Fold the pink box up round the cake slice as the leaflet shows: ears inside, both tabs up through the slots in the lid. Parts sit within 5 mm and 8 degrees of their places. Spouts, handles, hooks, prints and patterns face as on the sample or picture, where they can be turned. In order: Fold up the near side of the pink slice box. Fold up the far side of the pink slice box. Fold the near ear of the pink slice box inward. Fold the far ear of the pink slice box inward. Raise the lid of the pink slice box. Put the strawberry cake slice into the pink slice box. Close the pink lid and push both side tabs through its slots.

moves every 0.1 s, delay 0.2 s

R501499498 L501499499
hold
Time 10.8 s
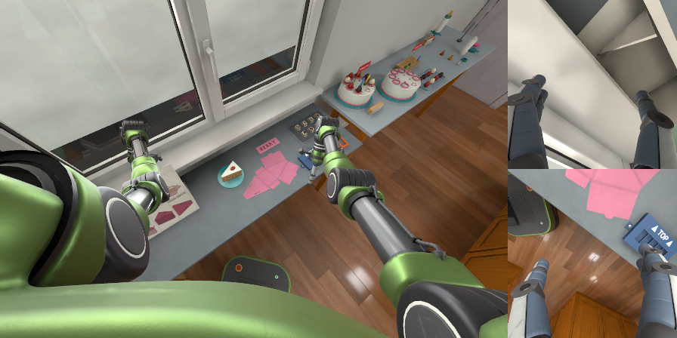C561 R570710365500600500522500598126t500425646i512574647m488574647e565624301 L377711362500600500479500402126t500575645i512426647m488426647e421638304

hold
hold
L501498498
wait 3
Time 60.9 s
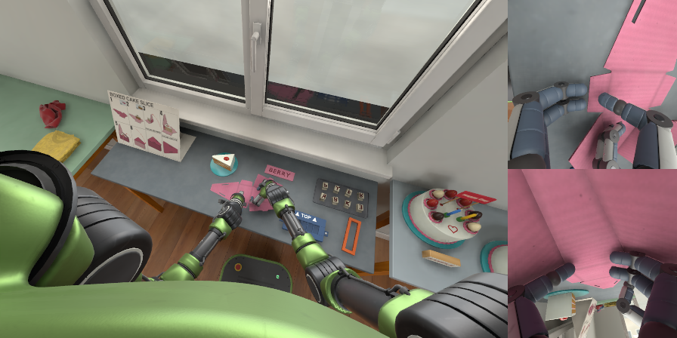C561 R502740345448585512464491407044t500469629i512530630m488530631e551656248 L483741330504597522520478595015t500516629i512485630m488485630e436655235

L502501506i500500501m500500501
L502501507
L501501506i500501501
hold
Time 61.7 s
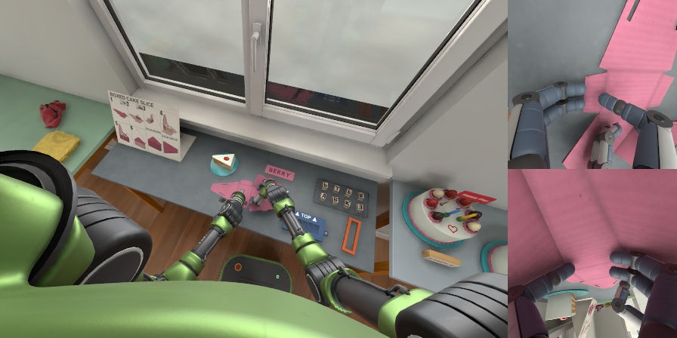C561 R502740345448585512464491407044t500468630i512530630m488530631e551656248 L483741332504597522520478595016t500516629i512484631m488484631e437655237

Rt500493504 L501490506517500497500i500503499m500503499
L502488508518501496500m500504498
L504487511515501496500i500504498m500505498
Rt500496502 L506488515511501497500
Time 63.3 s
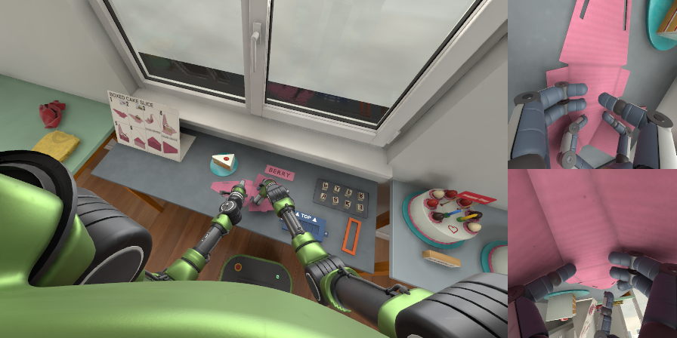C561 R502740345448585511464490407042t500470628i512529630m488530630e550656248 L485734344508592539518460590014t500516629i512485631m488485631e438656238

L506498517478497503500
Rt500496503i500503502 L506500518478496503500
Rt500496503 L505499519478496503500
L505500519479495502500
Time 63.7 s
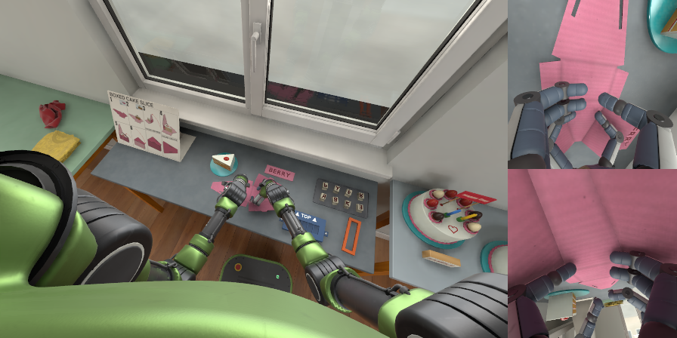C561 R502740345448585512464491407043t500470629i512531631m488530630e550656248 L487732349504598517515482597014t500516629i512485631m488485631e445657248

Rt500495503 L504499519479495502500
Ri500502501 L505500519479495502500
L505501519479496503500
L505504520480496503500
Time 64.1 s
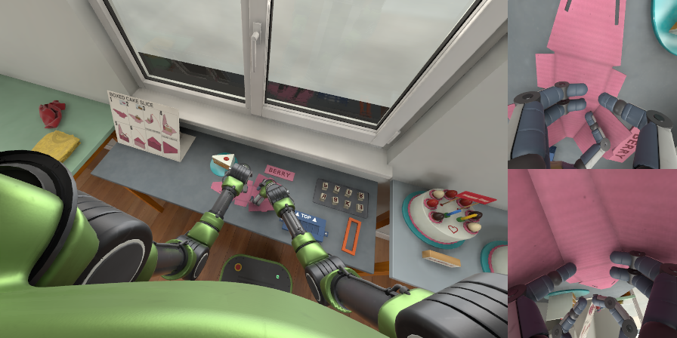C561 R502740345448585512464491407043t500470629i512531631m488530630e550656248 L488732355501600492510508599014t500516629i512485631m488485631e452657264

Rt500494503 L504507518484497502500
L503510516490497501500
Ri500501501 L501511510
L501508506
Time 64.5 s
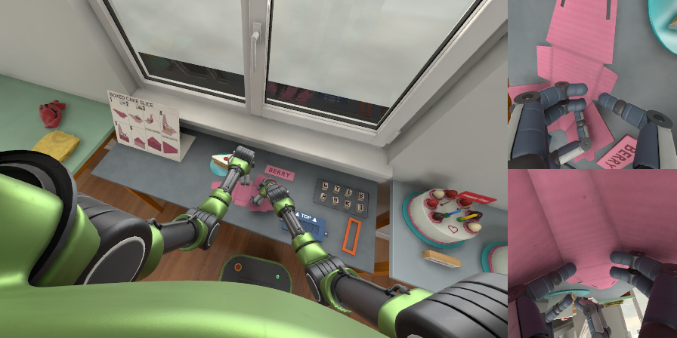C561 R502740345448585512464491407043t500470629i512531631m488530630e550656247 L490733361499595468504532595014t500516629i512485631m488485631e460652284

Rt500493503 L500504502500500500500
hold
hold
hold
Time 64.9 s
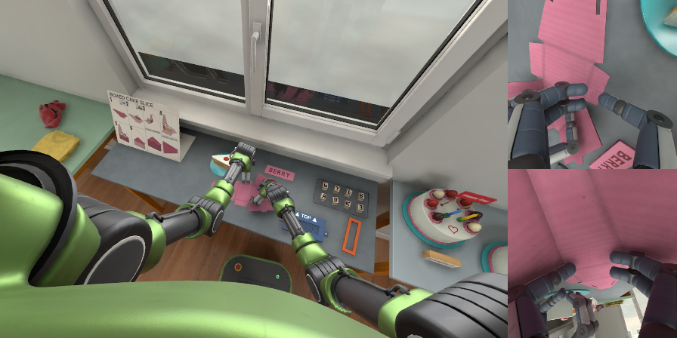C561 R502740345448585512464491407043t500470629i512530631m488530630e550656247 L491736364499593464503536593014t500516629i512485631m488485631e462650291

hold
hold
L500500498
hold
Rt500493504
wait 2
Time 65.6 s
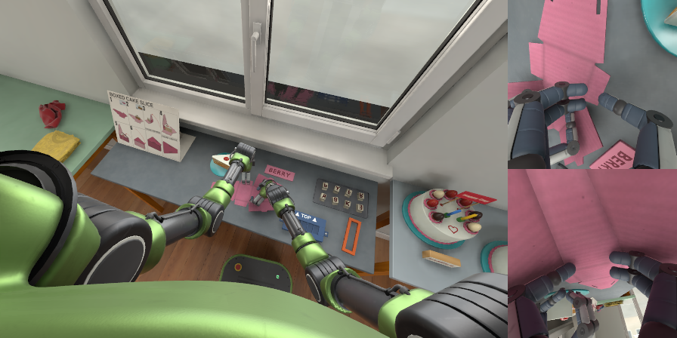C561 R502740345448585512464491407043t500469629i512530631m488530630e550656247 L491736363499593464503536593014t500516629i512485631m488485631e462650290

L500495500
L500489500
L499481498
Rt500492503i500502500 L499475496502501500500
L498475491505502499500
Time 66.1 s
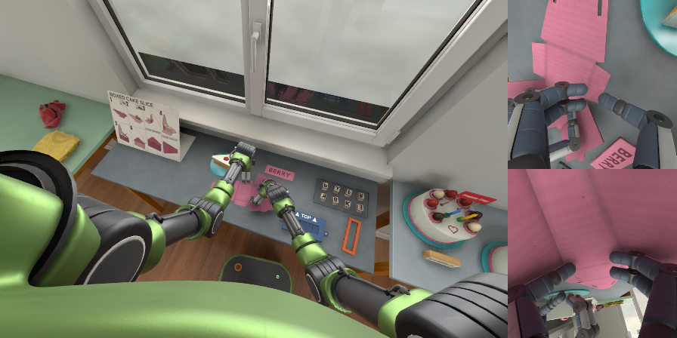C561 R502740345448585512464491407043t500470629i512530631m488530630e550656247 L491734363499594465503535593014t500516629i512485631m488485631e462650290

L496480485509503499500
Rt500492504 L494489477513505498500
L492496471517506498500
L491501467519507497500
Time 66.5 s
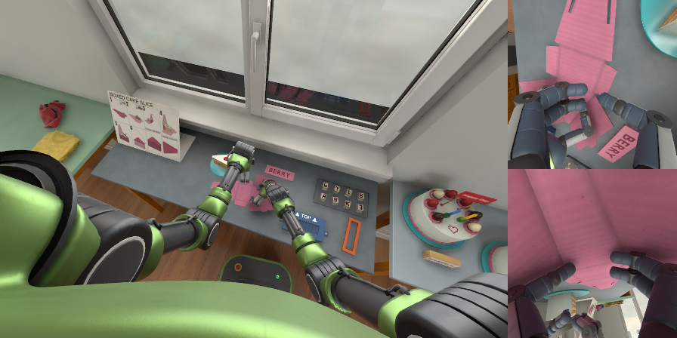C561 R502740345448585512464491407044t500469629i512531631m488530630e550656247 L490726360499596472506528596014t500516629i512485631m488485631e459653282

L491503465520507497500
Rt500492504 L491503465521507497500
L491504466520507497500
Ri500500501 L491507466519506498500
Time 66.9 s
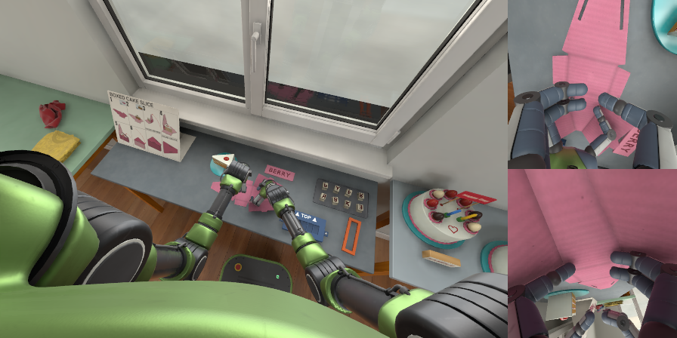C561 R502740345448585512464491407044t500469629i512531631m488530630e551656248 L487726350501600494514506599014t500516629i512485631m488485631e451658261

L491512467516505498500
L492518469513504498500
L493522472509504498500
L495522478
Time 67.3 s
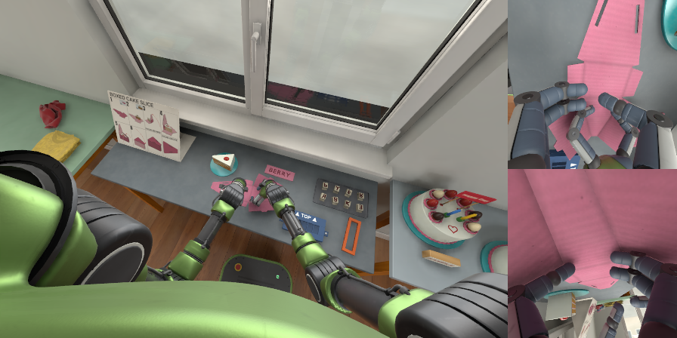C561 R502740345448585512464491407044t500469630i512531631m488530630e551656248 L484729339504599516521484596014t500516629i512485631m488485631e441656241

Ri500499500 L497518485
L498511492
hold
hold
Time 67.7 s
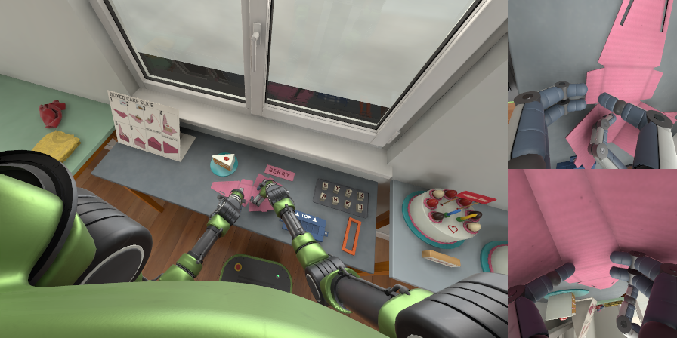C561 R502740345448585512464491407044t500468630i512531631m488530630e551656248 L482736332506597522524477595014t500516629i512485631m488485631e436654233

hold
Rt500493504
hold
L501500502
hold
Rt500493503i500499499
hold
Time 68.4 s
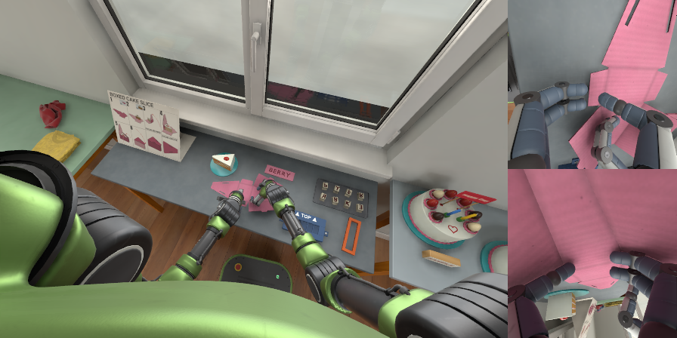C561 R502740345448585512464491407044t500469630i512530631m488530630e551656248 L482737331506597522523478595014t500516629i512485631m488485631e436654233

hold
L500502501
Rt500494503 L500504501
L500507501
L500509501
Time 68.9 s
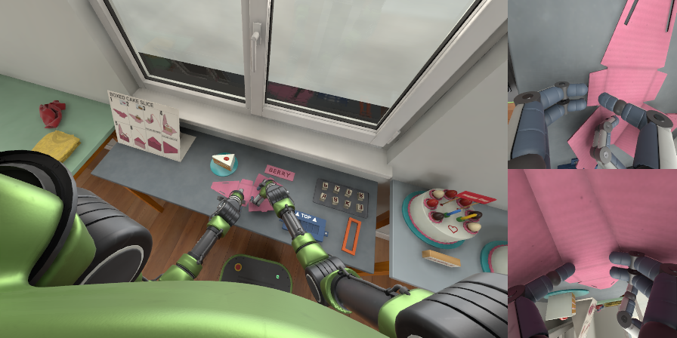C561 R502740345448585512464491407044t500469630i512529630m488530630e551656248 L482737331506598522523478595014t500516629i512485631m488485631e436654233

L500511501
Ri500501501 L500511501
hold
L500504501
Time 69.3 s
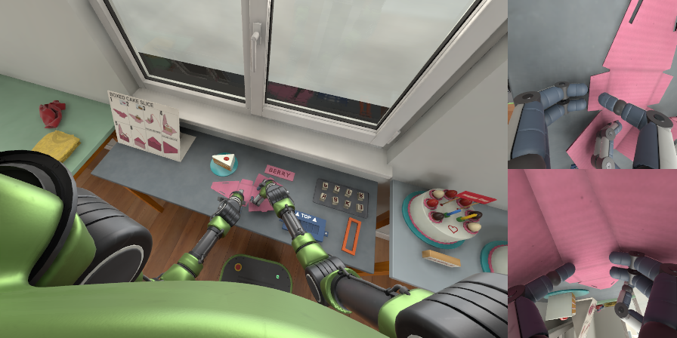C561 R502740345448585512464491407044t500469629i512529630m488530630e551656248 L482740331506598521523478595014t500516629i512485631m488485631e437655234

L501501502
L501501504
L501501506
Rt500494504 L501501506
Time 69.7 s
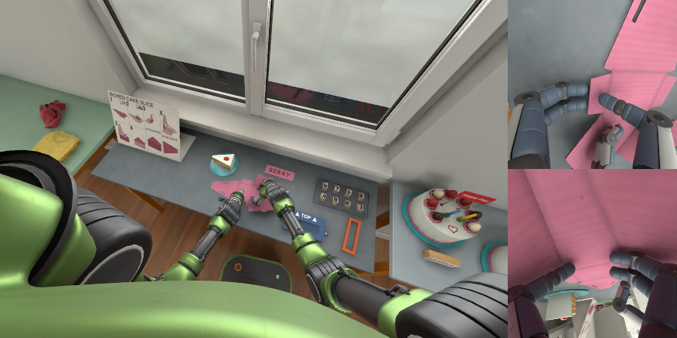C561 R502740345448585512464491407044t500469629i512530631m488530630e551656248 L482741332506597522524478595014t500516629i512485631m488485631e437655235

L501501505
L501501503501500500500
L501500503
L501499503503500499500
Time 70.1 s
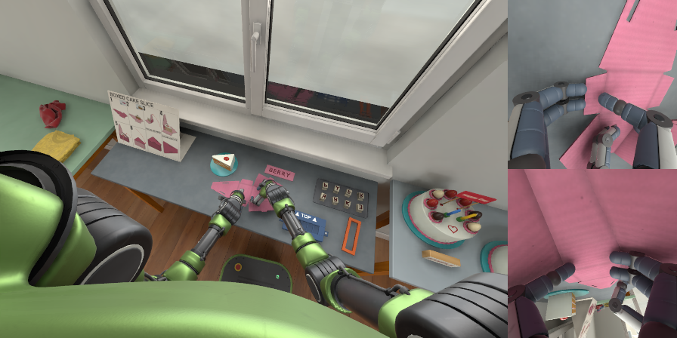C561 R502740345448585512464491407044t500469630i512530631m488530630e551656248 L483741334505598521523478595015t500516629i512484631m488484631e438655236

L500496504508500498500
L500493504514500497500i500502499
L501490505517500496500m500503499
Rt500495503 L503489506517500496500
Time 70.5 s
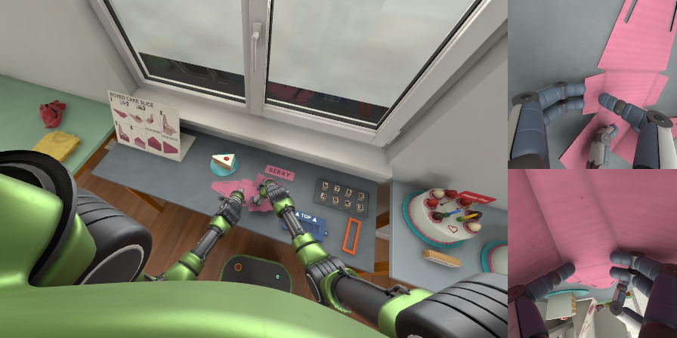C561 R502740345448585512464491407044t500469630i512530631m488530630e551656248 L482740334507596527523472593016t500516629i512483631m488483631e437655235

L504489509515501496500i500503499m500504499
L506489514511501497500i500503499m500504499
L506492518507501498500i500503499m500504499
L506497520
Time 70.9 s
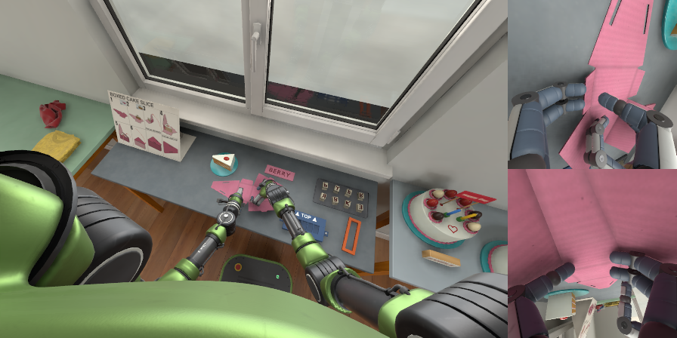C561 R502740345448585512464491407045t500468630i512530631m488530630e551656248 L483736336511589544521454586015t500516629i512484630m488484630e434654232

Rt500496502 L505503518500500500500i500501500
L504506516498500500500i500500501
L503505511497500501500i500499501m500501500
Ri500499500 L502501508497500501500
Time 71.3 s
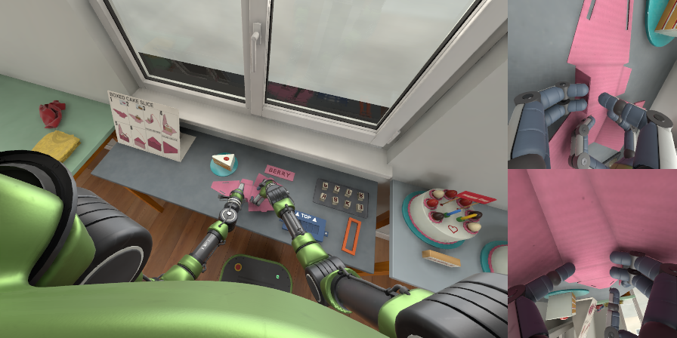C561 R502740345448585512464491407044t500469630i512530631m488530630e551656248 L485736342512587547521451585013t500516629i512486630m488486630e436655234

L501496505496499501500m500499501
L501491506493499501500i500499500m500498501
L501489506491499502500
L502488508489499502500
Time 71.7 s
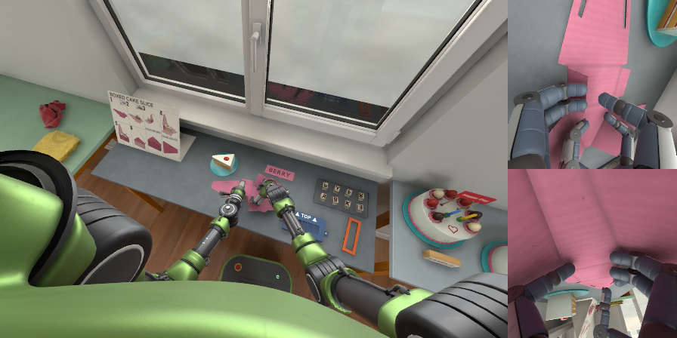C561 R502740345448585512464491407044t500469629i512530631m488530630e551656248 L485736345511589544521455587013t500516629i512485630m488487630e438655237

Rt500496503 L503491510485498503500
L505493513482498503500
L507496516479497503500
Ri500499499 L507498518479497503500
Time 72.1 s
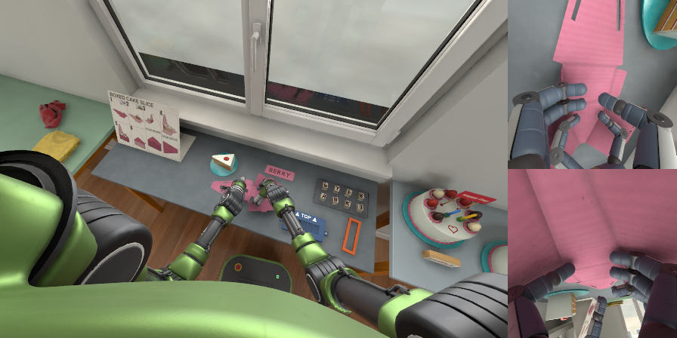C561 R502740345448585512464491407044t500468629i512530631m488530630e551656248 L486732347507595531520468593015t500516629i512485630m488485631e441656240

L507499519478496503500
L506500519478496503500
Ri500500501 L506500519479495503500
L505500519479495504500
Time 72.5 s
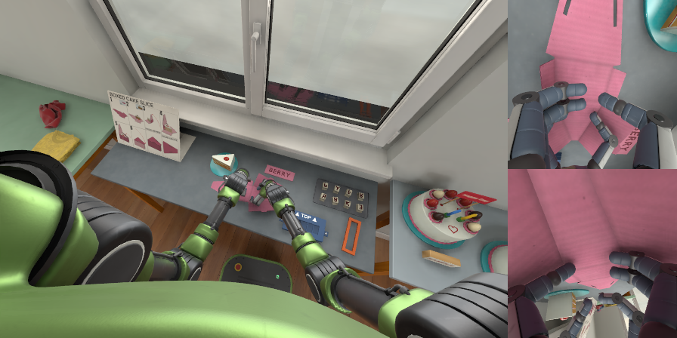C561 R502740345448585512464491407043t500469629i512529630m488530630e550656248 L488732353503600506516493598015t500516629i512485630m488485631e448658253

L505500519479495504500
L505501519480496503500
Ri500501500 L505504520481496503500
L505508518485497502500
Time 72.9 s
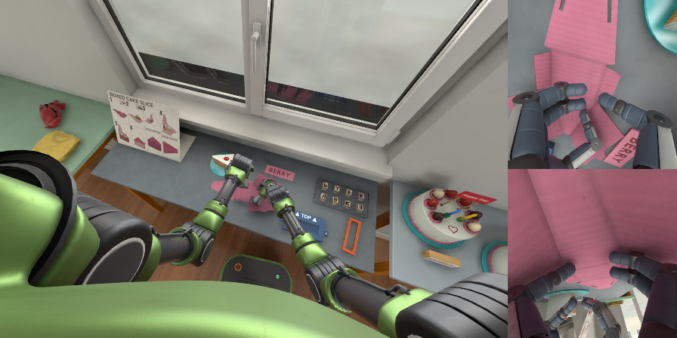C561 R502740345448585512464491407043t500469629i512529631m488530630e550656248 L490732359499598481511519598015t500516629i512485630m488485631e455656272

L504511515491498501500
L502511509496499501500
hold
hold
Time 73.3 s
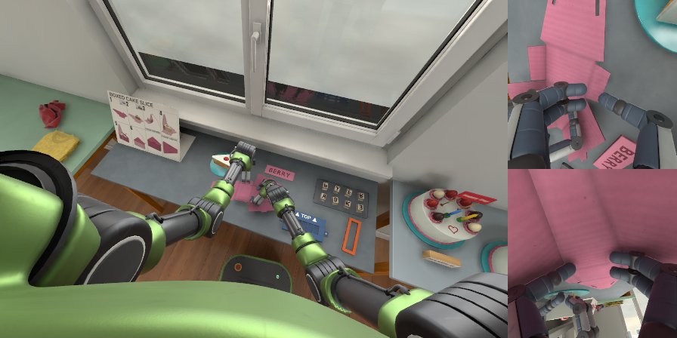C561 R502740345448585512464491407043t500470629i512530630m488530630e550656247 L491735364498593465507536593015t500516629i512485630m488485631e462650289

hold
Rt500494503 L500500500
hold
Rt500494504 L500501500
L500502500
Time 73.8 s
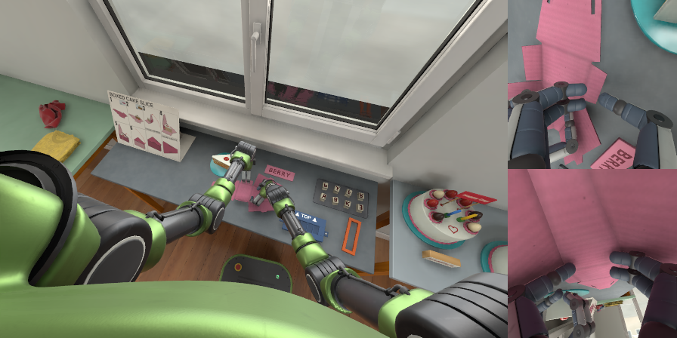C561 R502740345448585512464491407043t500469629i512530630m488530630e550656247 L491736365497593464506536593015t500516629i512485630m488485631e463649292

L500505500
L500509499
L500511499500501500500
L500511499
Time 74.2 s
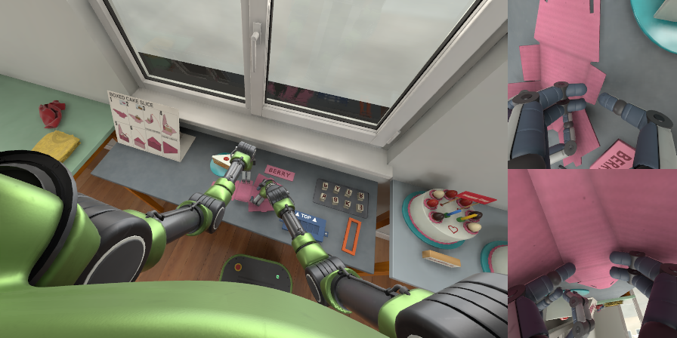C561 R502740345448585512464491407043t500469630i512530630m488530630e550656247 L491737365497593464506536593015t500516629i512485630m488485631e463649293

L500508499
L500505500
L500502499
L499501496
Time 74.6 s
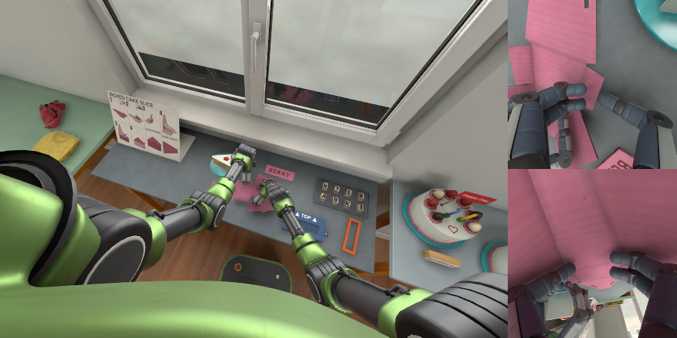C561 R502740345448585512464491407043t500469630i512530630m488530630e550656247 L491741365497593464507536593014t500516629i512485630m488485631e463648294

Rt500494503 L499501494
L498501493
L498501494t500501501
hold
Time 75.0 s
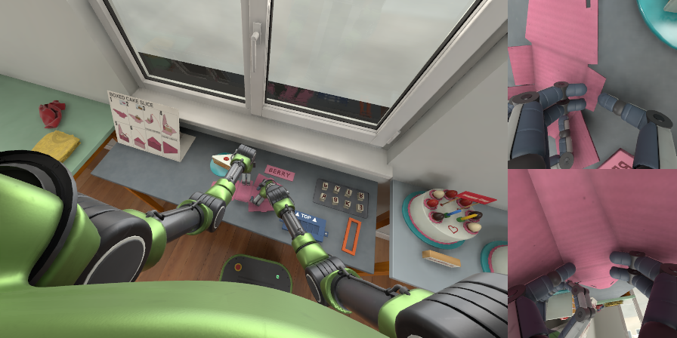C561 R502740345448585512464491407043t500469630i512530630m488530630e550656247 L491741364497594465507535593014t500516629i512485630m488485631e463648293

L499500496498500500500t500500501
L499499496496500500500
Rt500493503 L499496496492500500500t500499501
L498492495487500501500
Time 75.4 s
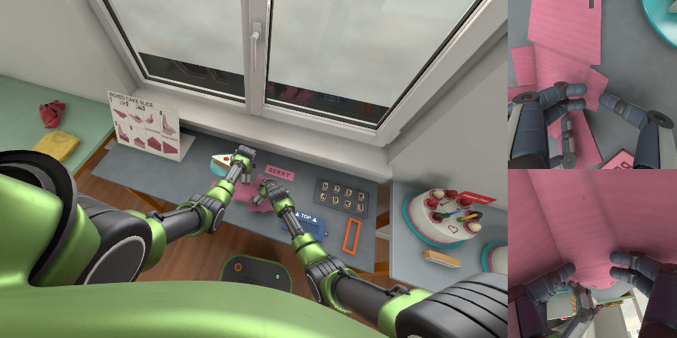C561 R502740345448585512464491407043t500469629i512530630m488530630e550656247 L491740363497593464507536593016t500518630i512485630m488485631e463649292

L497489492485500501500t500497500
L497487489486500501500t500495498
L496489484490500501500t500493497
Rt500492504 L495493480t500492496
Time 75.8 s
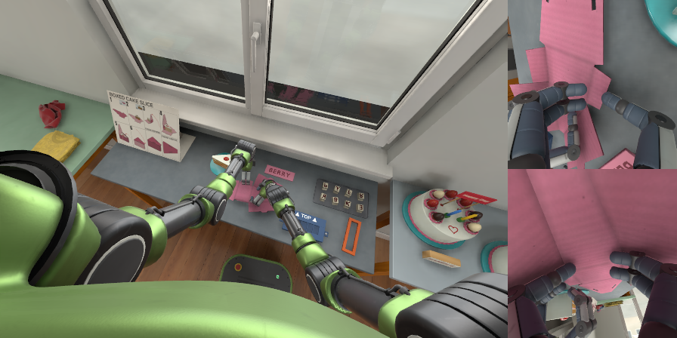C561 R502740344448585512464491407043t500470629i512530630m488530630e550656247 L491737362497588452507548588019t500521632i512485630m488485631e464646297

L495499477498500501500
Rt500491505i500500501 L495505477501500500500t500495498
L495508482503500500500t500498500
Rt500490504i500500501 L497506489503500500500
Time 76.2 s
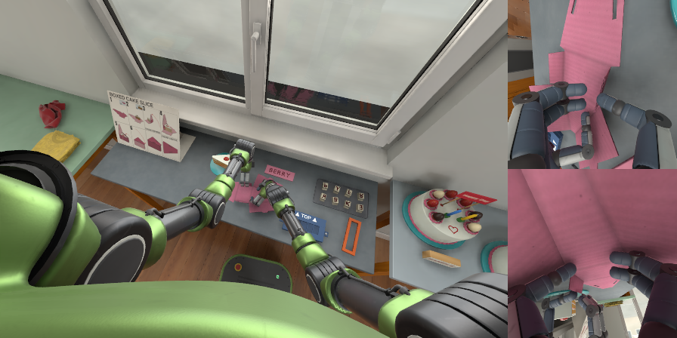C561 R502740344448585512464491407042t500470629i512530630m488530630e551656247 L489735356496585448507553585012t500514628i512485630m488485631e463647296

L497500494505499500500t500500501
L497491496509498499500t500501501
Rt500490504 L494486497511495499500t500502501
L490485497510490500500t500502501
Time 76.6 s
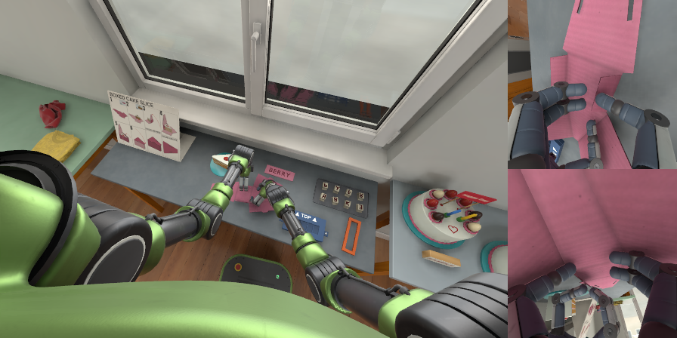C561 R502740345448585512464491407043t500470629i512530631m488530630e551656247 L488736353496588452506548587011t500513628i512485630m488485631e461651289

L485489500507485500500t500502501
Rt500490504 L482494502504481500500t500502501
L480497504501479500500
Rt500489504 L480499504500478500500t500501500
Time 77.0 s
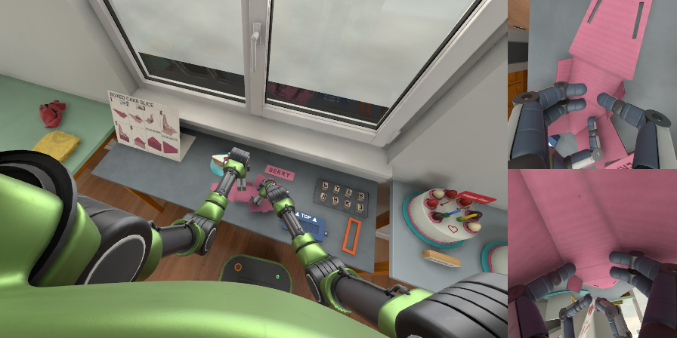C561 R502740345448585512464491407043t500470629i512529631m488530630e551656248 L485732353502593462495538592013t500515629i512485630m488485631e457655279

L479499505500478500500
Ri500501500 L479499504500477501500
L479499504500477501500
L479499504500477501500
